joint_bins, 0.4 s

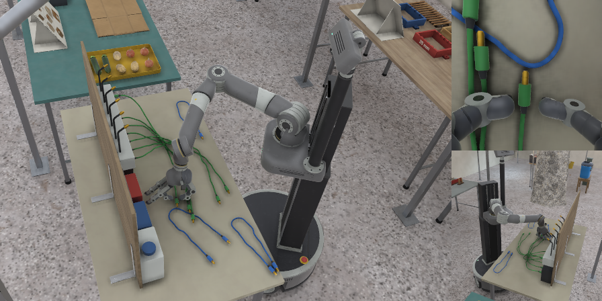R joints 25 83 79 111 113 -74 -95, 505 322 816, 3 25 -97, 93 34 12, 26, tips 0 -26 158, 30 125 157, 0 24 160, -30 125 157. Torso joints 741. Base. Camera 231 1498 2454, 5 -68 -73, -98 -17 9

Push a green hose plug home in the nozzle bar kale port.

127 134 124 126 121 130 128 43 128 128 128 128 128 128 128 128 128 128 128 128 131 128 128 128
